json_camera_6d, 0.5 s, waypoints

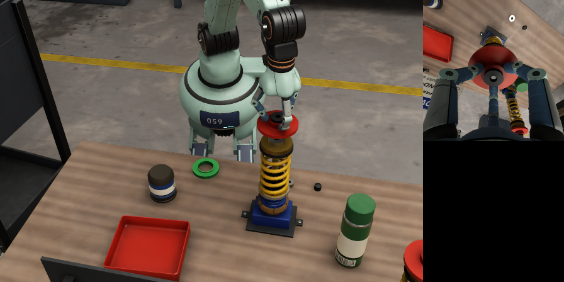R 162 -55 1160, 4 75 66, 96 14 -22, 41, tips 0 -28 146, 25 14 145, -25 15 145. Base. Camera 1097, -4 -76 -65
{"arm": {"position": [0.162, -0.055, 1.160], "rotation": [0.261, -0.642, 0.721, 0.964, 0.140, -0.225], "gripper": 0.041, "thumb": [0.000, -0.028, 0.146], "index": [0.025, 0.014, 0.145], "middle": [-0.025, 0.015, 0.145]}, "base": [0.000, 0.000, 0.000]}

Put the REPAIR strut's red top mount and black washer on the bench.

{"arm": {"position": [0.188, -0.093, 1.127], "rotation": [0.257, -0.643, 0.721, 0.965, 0.137, -0.222], "gripper": 0.027, "thumb": [0.000, -0.017, 0.141], "index": [0.008, 0.006, 0.139], "middle": [-0.010, 0.006, 0.139]}, "base": [0.000, 0.000, 0.000]}
